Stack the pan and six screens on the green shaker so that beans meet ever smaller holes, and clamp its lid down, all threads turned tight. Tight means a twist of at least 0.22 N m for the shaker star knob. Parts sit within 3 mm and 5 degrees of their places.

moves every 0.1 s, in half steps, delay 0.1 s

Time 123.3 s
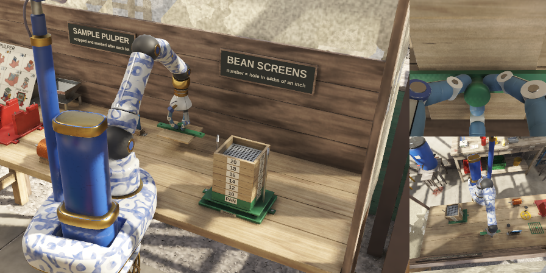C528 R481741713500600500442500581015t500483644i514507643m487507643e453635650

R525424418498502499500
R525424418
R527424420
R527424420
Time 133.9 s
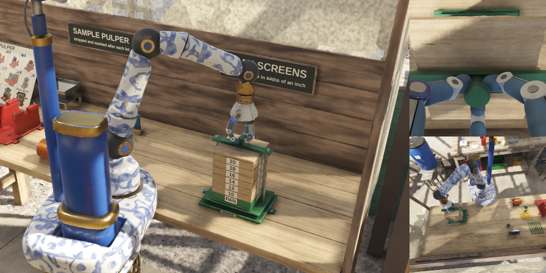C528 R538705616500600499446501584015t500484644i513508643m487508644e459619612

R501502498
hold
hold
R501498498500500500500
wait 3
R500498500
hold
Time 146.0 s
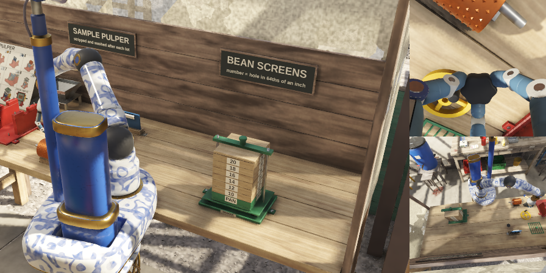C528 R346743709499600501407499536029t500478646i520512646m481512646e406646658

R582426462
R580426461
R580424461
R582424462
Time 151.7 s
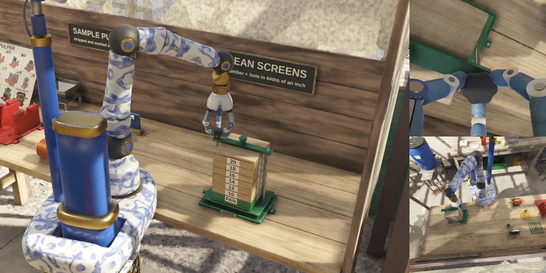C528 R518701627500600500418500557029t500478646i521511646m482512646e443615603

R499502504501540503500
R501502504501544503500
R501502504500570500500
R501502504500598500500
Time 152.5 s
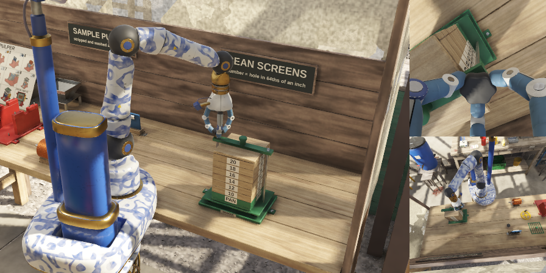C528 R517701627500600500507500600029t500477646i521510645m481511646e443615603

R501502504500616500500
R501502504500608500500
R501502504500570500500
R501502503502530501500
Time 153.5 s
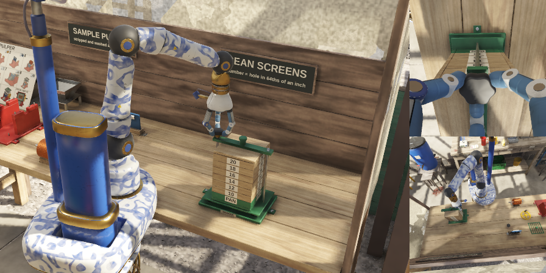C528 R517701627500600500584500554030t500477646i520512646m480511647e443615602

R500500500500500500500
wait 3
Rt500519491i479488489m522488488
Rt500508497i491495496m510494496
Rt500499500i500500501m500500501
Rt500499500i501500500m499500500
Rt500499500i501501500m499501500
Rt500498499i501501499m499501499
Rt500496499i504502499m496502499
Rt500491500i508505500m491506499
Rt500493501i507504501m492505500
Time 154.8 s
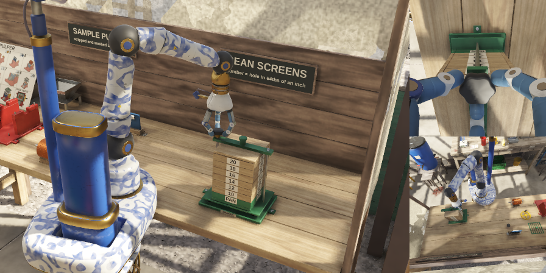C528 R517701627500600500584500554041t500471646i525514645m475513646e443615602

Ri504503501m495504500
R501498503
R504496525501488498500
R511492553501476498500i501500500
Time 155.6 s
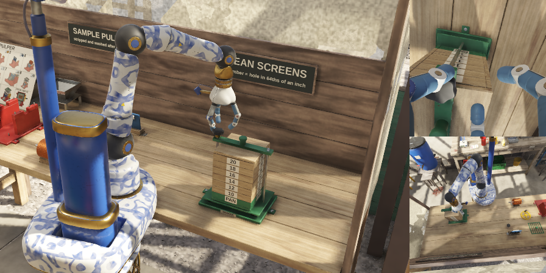C528 R522700640500600500568500574053t500464647i530517646m470517646e448616610

R538500488501466498500t500504498
R525500471500466500500
R504500459500466500500t500499500
R485502459501466498500t500497501
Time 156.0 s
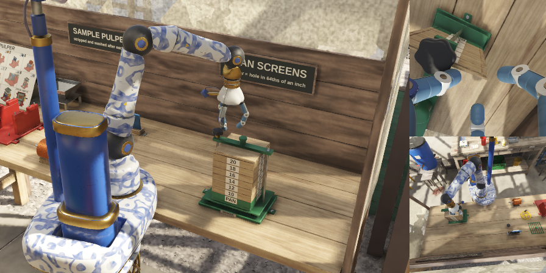C528 R527700635500600500548500588048t500471644i530517646m470517646e451617611

R465502466501466498500t500495502
R450502480500466500500t500491503
R439500499499468502500t500490503
R436502519499468502500t500493502
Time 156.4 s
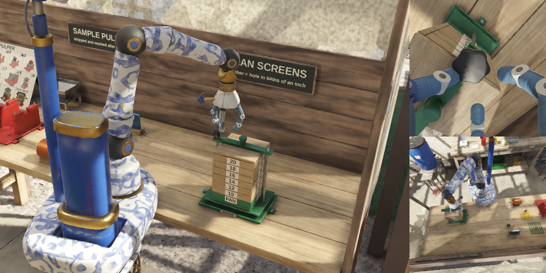C528 R519700630500600501525499597055t500462647i530517646m470517646e445615604

R455502535500470500500t500500501
R474500544500468500500t500504500
R492500546500468500500t500507500
R512502545502466501500t500510499
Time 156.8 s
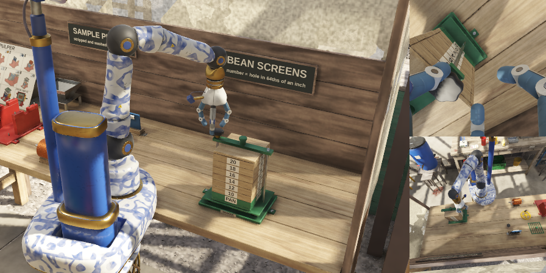C528 R512700637500600500505500600059t500456648i530517646m470517646e442615602

R534500529502466501500t500512498
R555500512503462499500t500512497
R540502483501464498500t500503499
R522500463501464498500
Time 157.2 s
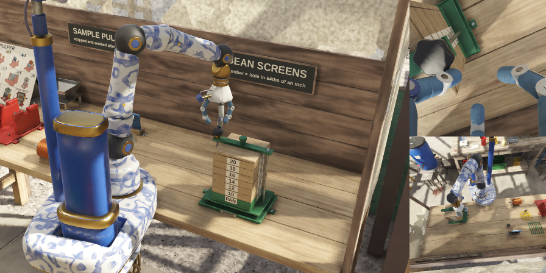C528 R519700640500600500479500598048t500472645i530517646m470517646e447616608

R501500456501466498500t500497501
R485502454500466500500t500495501
R464500457500466500500t500492502
R445502463499468502500t500492502
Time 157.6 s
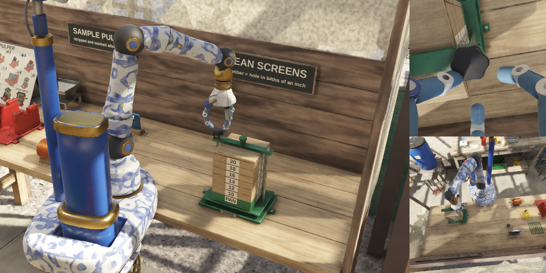C528 R518700631500600500454500589052t500465647i530517646m470517646e444615604

R438500488500470500500
R448500509500468500500
R461500526499468502500t500505499
R473500539499468502500t500508498
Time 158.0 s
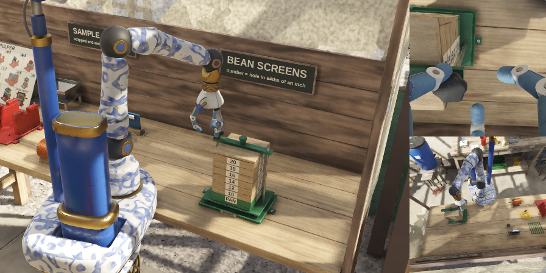C528 R507700630500600500436500577058t500457648i530517646m470517646e437614597

R496502545502466501500t500511498
R523500549503462499500t500514497
R546500544503458497500t500518497
R510506512497500501500t500514497i504503500m496503500 B500500500
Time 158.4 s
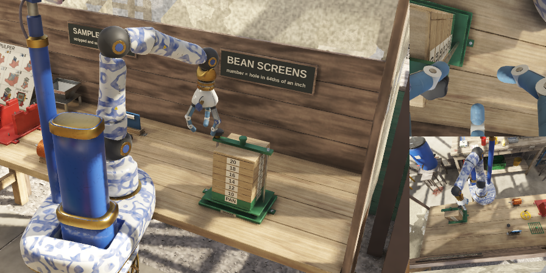C528 R506700630498600498425500566060t500454648i530517646m470517646e439614599

Rt500516496
R498504518499494502500t500515496
hold
Rt500499500
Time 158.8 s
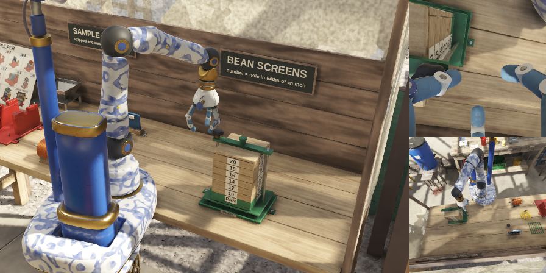C528 R505701633497600497428500569054t500473643i533519646m466520646e438614599

Rt500495502
Rt500492503
R499494502t500495503i496498500m503498500
R494478504500498500500t500494502
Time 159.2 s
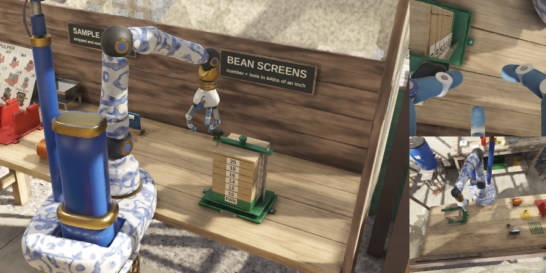C528 R505700633497600497427500568055t500471645i533519646m466520646e438614598

R492466505501492498500t500495502i496498500m504498500
R499466502503482499500t500499501i499499500m501499500
R510474495503472499500t500505499i494496498m506496498
R524482487503466499500t500499500i500499500m501499500
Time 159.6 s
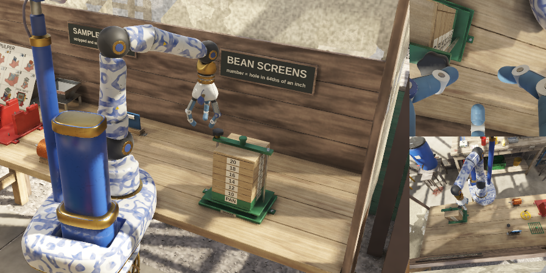C528 R505694633498600498419500559051t500468646i529517646m470517646e436614596

R530488483503464499500
R534492483503464499500
R536496483503466499500i501501501
R534498483503468499500
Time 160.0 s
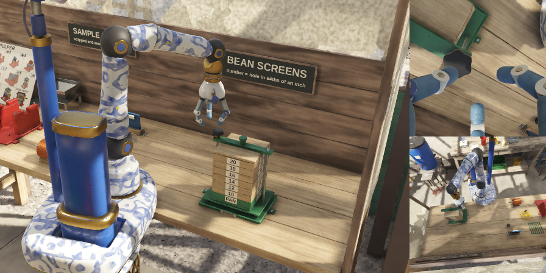C528 R511692630499600499408499539051t500466646i529516646m471517646e438614597

R530500483503470499500
R521500489501478498500
R513500492501486498500
hold
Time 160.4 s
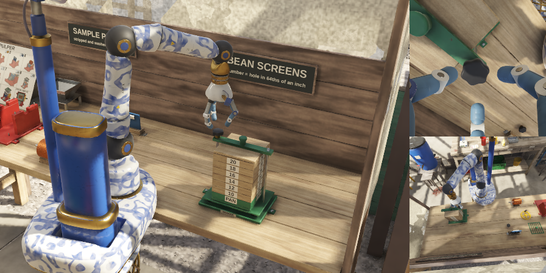C528 R517692627500600500402500520052t500466646i530517647m471517646e441614600

hold
hold
R500510500500486500500
R502520501500472500500
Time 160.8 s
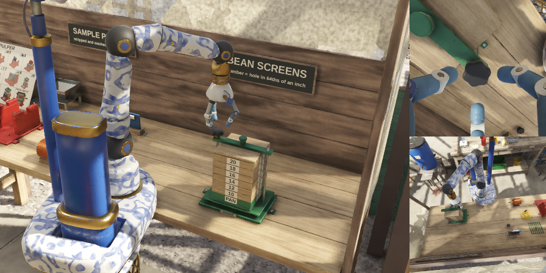C528 R517692627500600500402500519052t500466646i530517647m471517646e441614600

R502528501500468500500
R502530501501474498500
R500532500501484498500
R500530500
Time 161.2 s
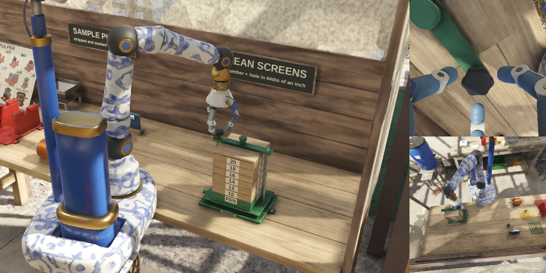C528 R517699627500600500400500498052t500466646i530517647m471517646e442615602

R500518500
R500506500
hold
Rt500502501i497498500m502499501
Rt500508501i492496500m506496501
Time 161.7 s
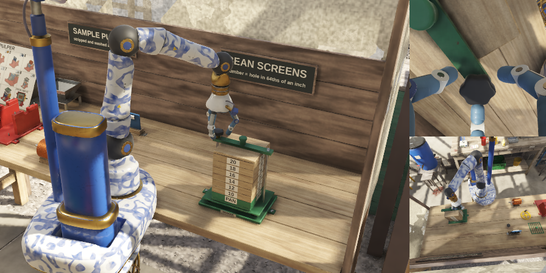C528 R517701627500600501400500497052t500466646i530517647m471517646e443615602

Rt500512500i489494500m510494500
Rt500504499i496498499m504498499
Rt500512496i485491494m515492494
Rt500504500i497498500m501500500
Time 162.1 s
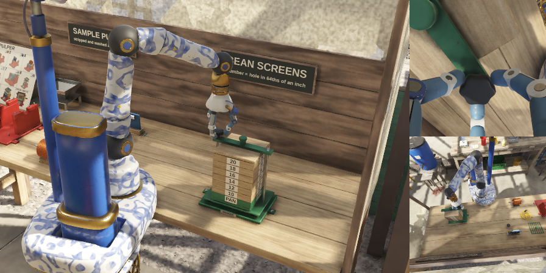C528 R517701627500600501400500497035t500474646i521512647m477513646e443615602

Rt500508497i490494496m510494496
Rt500514494i482490491m518489491
Rt500519491i476486485m525485486
Rt500519491i476486485m525486486
Ri475486485m525486485
hold
Rt500520490i474485484m526485484
hold
Ri473485483m527485483
Rt500521490
Rt500522489i472484482m528484482
Ri471484481m529484481
Rt500523488m529483481
Ri470483480m530483480
R500500500e498500510
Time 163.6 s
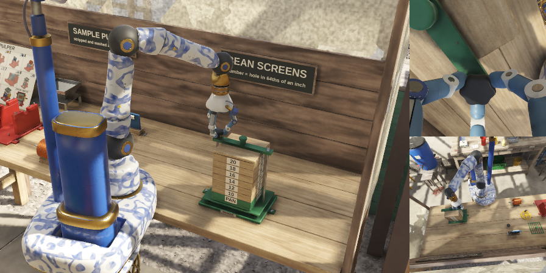C528 R517701627500600501400500497029t500478646i519511646m480512646e443615602

Rt500524487i469483479m531482479
R500500500499500502500
R500500500499524502500
R500500500499566502500
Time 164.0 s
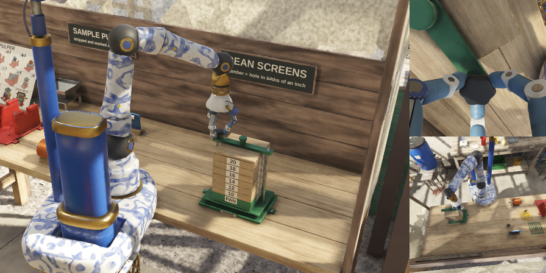C528 R517701627500600500400500499029t500478646i519511646m480512646e443615604

R498500499500600500500
R499500502500612500500
R499500502497610501500
R499500502497610501500e498502510
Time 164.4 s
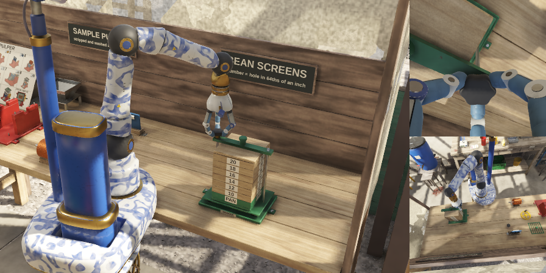C528 R517701627501600501422500563029t500478645i519511646m480512646e442615603

R499500502499612502500
R499500502499612502500
R500500500499612502500
R500500500499610502500
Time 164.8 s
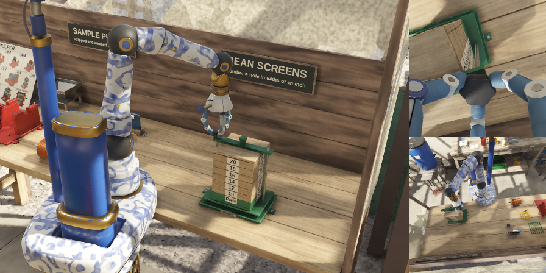C528 R517701627501600500491500600029t500478645i519511646m480512646e442615604

R500500500499612502500
R501500503497612501500
R502500501497610501500
R502500501499610502500e498500516
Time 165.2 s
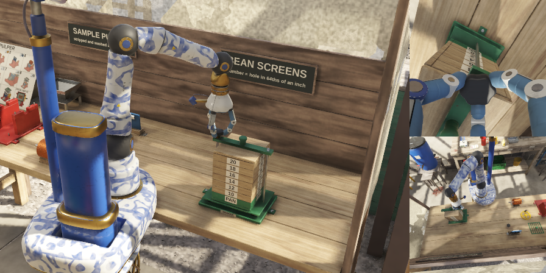C528 R517701627501600499565500576029t500478645i519511646m480512646e442615606

R502502501499614502500
R502502501499612502500e496502522
R502502501499612502500e495504526
R502502501497612501500e492506535
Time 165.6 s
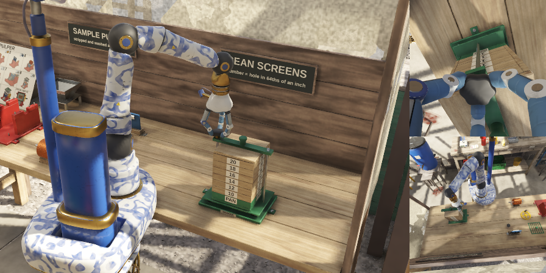C528 R517701627500600500600500505029t500478646i519511646m480512645e441615610

R502502501497612501500e489508547
R502502501499612502500
R503502499499612502500
R502502501497610501500
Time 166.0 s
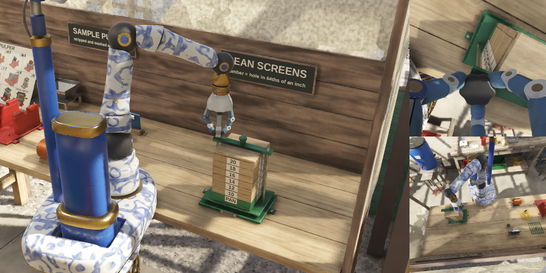C528 R517701627499600500573500432029t500478646i519511646m480512645e440617621

R502502501497612501500e493528585
R503504499499612502500
R503504499499612502500
R503504499499612502500
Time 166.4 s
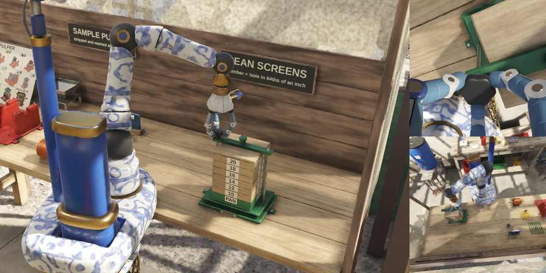C528 R517701627499600500502500400029t500478645i519511645m480512645e439624637

R502504501497612501500
R502504501497612501500
R502504501499612502500
R503504499499610502500
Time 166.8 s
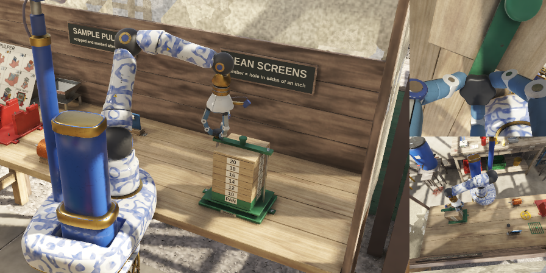C528 R517701627500600500429500429029t500478645i519511646m480512645e440633651

R503504499499586502500
R502504501499546502500
hold
hold
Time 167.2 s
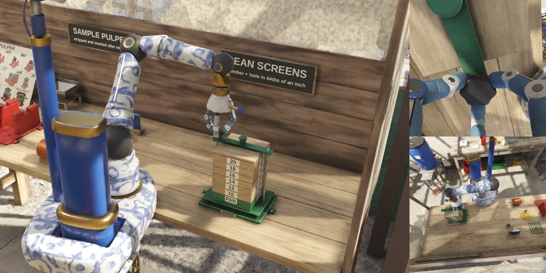C528 R517701627500600500404500472029t500479645i519511646m480512646e442638657

R502500501500500500500
Rt500523488i469484479m530482480
hold
hold
R500500500500500500500
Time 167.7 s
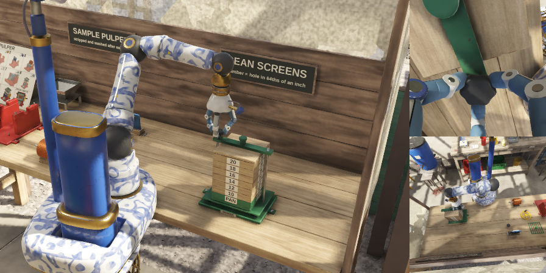C528 R517701627500600500404500473029t500479645i519512646m480512646e442639657

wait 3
Rt500522489i470484480m530483481
Rt500511496i484492493m516491493
Rt500499500i499500500m501500500
Ri501500500m499500500
Rt500499500i501501500m499501500
Rt500499499i501501499m499501499
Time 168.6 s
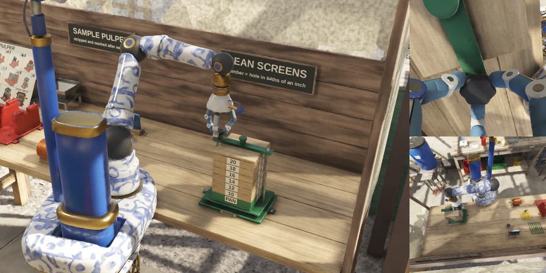C528 R517701627500600500404500473034t500476646i521513646m477514646e442639657

Rt500497500i502501500m498501500
Rt500490500i509505500m493504500
Rt500491501
Ri506503500m495502500
Rt500499500i501500500m499500500
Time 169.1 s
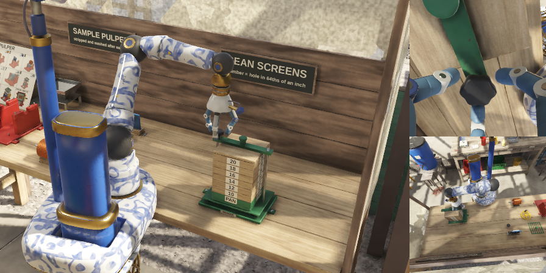C528 R517701627500600500404500473050t500467646i529517646m471517646e442639657

R499486502500498500500t500502500i496497500m504497500
R495466507502494501500t500508498i489493497m511493497
R482460521502478501500t500503500i497498499m504498499
R462470541500454500500t500498501i503502501m497502501
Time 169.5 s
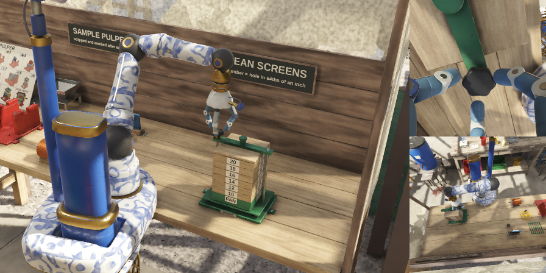C528 R516696629500600501406500466036t500472645i522513645m478512645e440637655

R443480562500432500500
R431486573500420500500
R425492579502414501500t500499500
R425498579502412501500
